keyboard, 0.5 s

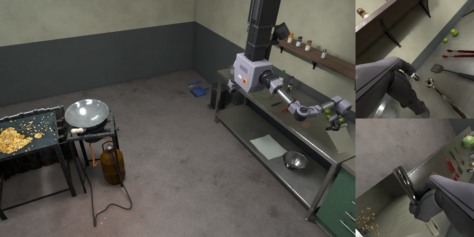R 1254 1259 1585, 44 85 -30, -46 50 74, 0, tips 16 38 122, 21 51 124, 5 52 124, -11 54 120, -29 52 108. L 970 1294 2432, 33 94 12, -94 33 -5, 93, tips 15 8 124, 25 -101 126, 5 -101 125, -16 -101 122, -39 -98 105. Base. Camera 1595, 0 59 80, 100 -1 0

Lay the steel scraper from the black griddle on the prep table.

L> x1 B 56 14 5.5
